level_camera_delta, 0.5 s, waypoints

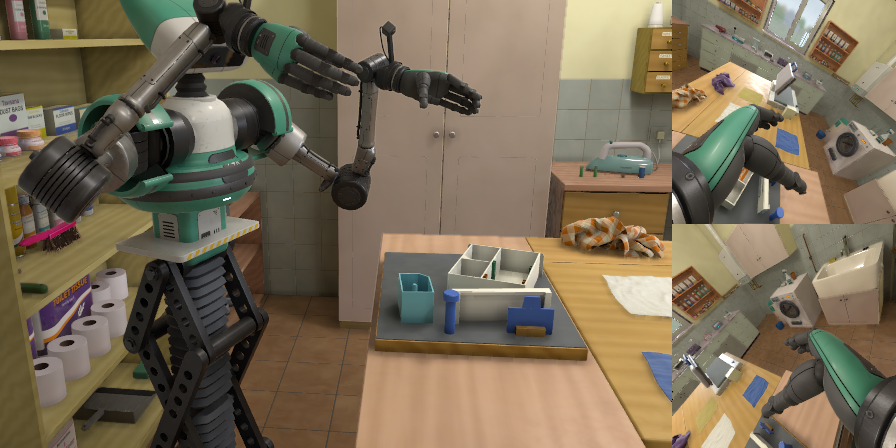R 12 44 943, 90 40 19, 17 8 -98, 96, tips 15 -12 123, 21 106 124, 4 106 125, -13 107 122, -28 104 102. L 232 131 1292, 25 41 -88, -97 5 -25, 96, tips 15 12 123, 21 -106 124, 4 -106 125, -13 -107 122, -28 -104 102. Base. Camera 596, 0 29 96, 100 1 0

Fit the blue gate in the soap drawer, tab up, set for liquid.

R500500499500500500500 L500500499 B526535386
